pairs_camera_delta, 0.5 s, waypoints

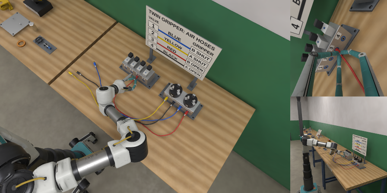R -69 -116 1199, 50 -37 78, -37 73 58, 5, tips 0 -5 196, 9 9 200, -7 7 199. Camera 1998, 1 -38 -92

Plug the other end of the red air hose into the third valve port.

position x=-1 y=+4 z=+1 rotation rx=+0.8 ry=+0.7 rz=-0.8 grip=-1 thumb thumb_x=+0 thumb_y=+6 thumb_z=-2 index index_x=-19 index_y=-14 index_z=-8 middle middle_x=+18 middle_y=-13 middle_z=-8
